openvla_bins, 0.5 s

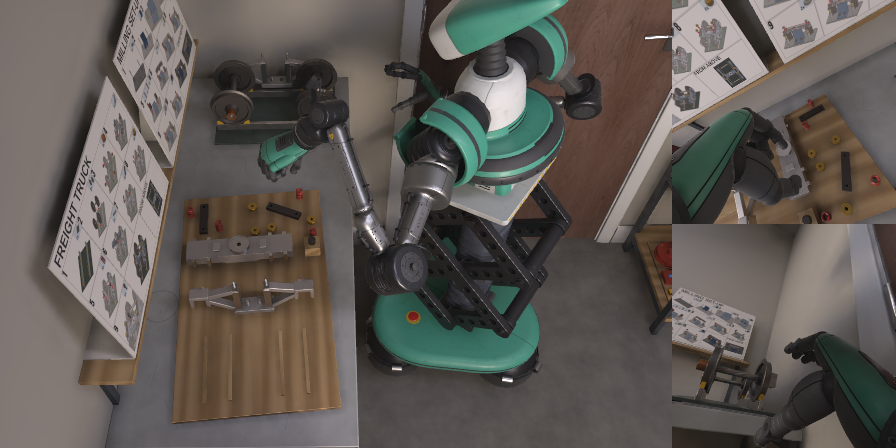R 159 -373 1860, -98 20 4, -18 -77 -61, 96, tips 15 -12 123, 21 106 124, 4 106 125, -13 107 122, -28 104 102. L -120 -116 1436, -1 50 87, 99 -11 7, 24, tips 15 -20 124, 15 -73 126, 6 -44 74, -10 -40 66, -21 -39 59. Base. Camera 1299, -1 -61 -79

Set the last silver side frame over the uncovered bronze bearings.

128 128 128 128 128 128 255 128 128 128 128 128 128 128 128 128 128 128 128 128 128 128 112 173 98 129 93 65 63 128 128 128 128 128 128 128 128 128 128 128 128 128 128 128 128 128 128
